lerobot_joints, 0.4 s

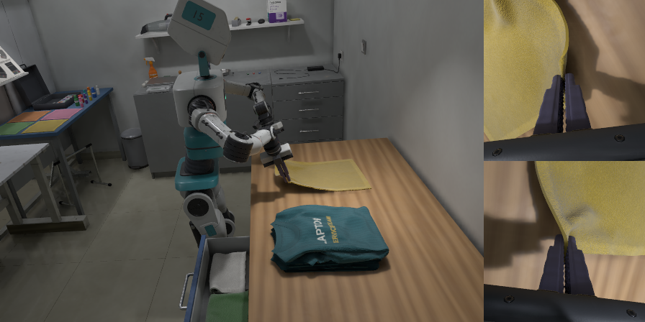R joints 78 68 -101 135 -124 61 -14, 381 -204 876, 31 19 -93, 95 -5 31, 3. L joints 66 32 -89 124 48 -74 153, 386 11 876, 29 -30 -91, -79 46 -41, 5. Torso joints 397. Base. Camera 188 -1645 1697, 0 90 -44, 99 -5 -9
{"right_j1.pos": 77.9, "right_j2.pos": 67.6, "right_j3.pos": -101.5, "right_j4.pos": 134.6, "right_j5.pos": -124.5, "right_j6.pos": 61.1, "right_j7.pos": -13.6, "right_grip.pos": 3, "left_j1.pos": 66.2, "left_j2.pos": 32.1, "left_j3.pos": -89.2, "left_j4.pos": 124.1, "left_j5.pos": 48.4, "left_j6.pos": -74.3, "left_j7.pos": 152.5, "left_grip.pos": 4, "t1.pos": 397.2, "forward.pos": 0.0, "left.pos": 0.0, "turn_left.pos": 0.0}

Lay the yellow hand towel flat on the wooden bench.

{"right_j1.pos": 73.0, "right_j2.pos": 69.5, "right_j3.pos": -104.9, "right_j4.pos": 138.0, "right_j5.pos": -129.3, "right_j6.pos": 59.7, "right_j7.pos": -10.8, "right_grip.pos": 3, "left_j1.pos": 61.7, "left_j2.pos": 32.9, "left_j3.pos": -92.5, "left_j4.pos": 127.6, "left_j5.pos": 45.4, "left_j6.pos": -73.8, "left_j7.pos": 156.0, "left_grip.pos": 0, "t1.pos": 397.1, "forward.pos": 0.0, "left.pos": 0.0, "turn_left.pos": 0.0}
